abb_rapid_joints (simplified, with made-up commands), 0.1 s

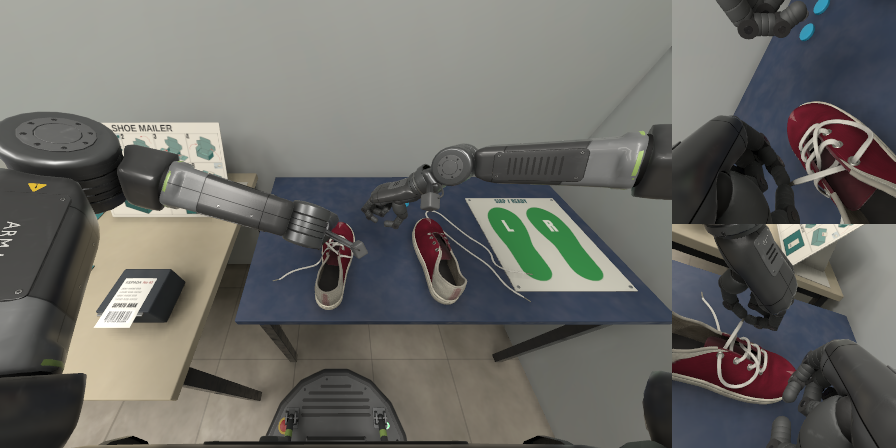R joints 116 42 -127 103 121 -32 -20, 472 -114 168, -8 4 -100, 47 88 0, 6, tips 17 32 106, 18 62 108, 6 44 74, -10 40 66, -21 39 60. L joints 103 21 -117 114 47 -68 82, 459 38 115, 9 22 -97, -92 38 0, 0, tips 17 -39 107, 19 -52 109, 7 -44 67, -10 -41 60, -22 -41 54. Torso joints 272. Base. Head 0 46. Camera 101 -1 599, 65 0 -76, 0 -100 0
T_ROB_R: MoveAbsJ [116.0,42.1,-126.7,102.9,121.2,-31.6,-20.4], v10, fine, tool0;
T_ROB_R: g_MoveTo 5.8;
T_ROB_R: Set_thumb [17.0,31.9,106.2];
T_ROB_R: Set_index [17.9,61.6,107.8];
T_ROB_R: Set_middle [5.8,43.9,74.0];
T_ROB_R: Set_ring [-9.6,40.0,66.4];
T_ROB_R: Set_little [-21.0,39.3,59.6];
T_ROB_L: MoveAbsJ [103.5,21.0,-117.0,114.3,47.0,-68.3,81.6], v10, fine, tool0;
T_ROB_L: g_MoveTo 0.0;
T_ROB_L: Set_thumb [17.5,-39.0,106.8];
T_ROB_L: Set_index [19.1,-51.8,108.5];
T_ROB_L: Set_middle [6.8,-44.0,67.4];
T_ROB_L: Set_ring [-10.1,-41.0,60.1];
T_ROB_L: Set_little [-21.6,-40.7,54.4];
Set_torso [272.4];
Set_base [0.0,0.0,0.0];
Set_head [0.0,45.8];

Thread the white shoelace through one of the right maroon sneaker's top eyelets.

T_ROB_R: MoveAbsJ [115.2,41.9,-126.8,102.5,121.1,-31.2,-20.7], v40, fine, tool0;
T_ROB_R: g_MoveTo 6.0;
T_ROB_R: Set_thumb [17.0,31.7,106.3];
T_ROB_R: Set_index [17.6,61.7,107.8];
T_ROB_R: Set_middle [5.7,43.9,74.1];
T_ROB_R: Set_little [-20.8,39.3,59.7];
T_ROB_L: MoveAbsJ [104.6,21.8,-118.9,114.5,45.0,-66.3,75.6], v150, fine, tool0;
T_ROB_L: g_MoveTo 0.2;
T_ROB_L: Set_thumb [18.4,-42.2,105.1];
T_ROB_L: Set_index [19.9,-47.8,105.8];
T_ROB_L: Set_middle [6.8,-43.7,67.2];
T_ROB_L: Set_ring [-10.1,-41.1,60.5];
T_ROB_L: Set_little [-20.8,-40.2,53.7];
Set_torso [277.3];
Set_base [0.0,0.1,0.0];
